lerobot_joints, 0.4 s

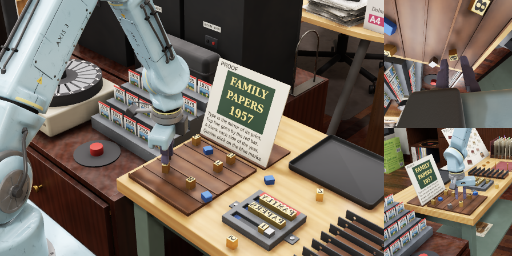R joints -19 44 -10 115 12 26 47, 514 89 49, 1 0 -100, -86 -51 0, 22. Torso joints 504. Base. Camera -194 -706 769, 60 61 -53, 71 -70 -1
{"j1.pos": -18.8, "j2.pos": 43.5, "j3.pos": -10.2, "j4.pos": 115.0, "j5.pos": 11.6, "j6.pos": 26.3, "j7.pos": 47.4, "grip.pos": 31, "t1.pos": 503.5, "forward.pos": 0.0, "left.pos": 0.0, "turn_left.pos": 0.0}

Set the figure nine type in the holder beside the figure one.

{"j1.pos": -18.9, "j2.pos": 43.6, "j3.pos": -10.1, "j4.pos": 114.9, "j5.pos": 11.6, "j6.pos": 26.2, "j7.pos": 47.4, "grip.pos": 31, "t1.pos": 503.5, "forward.pos": 0.1, "left.pos": 0.1, "turn_left.pos": 0.0}
